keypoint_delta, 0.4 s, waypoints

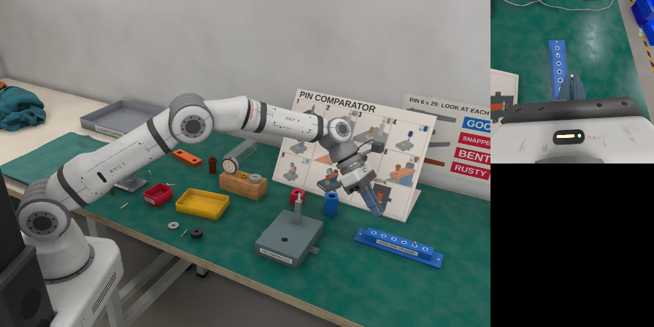R 334 635 890, 48 74 -47, -54 -18 -82, 5. Camera 746, 0 49 87, 100 0 0

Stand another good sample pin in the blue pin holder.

R518543516509485489516485496
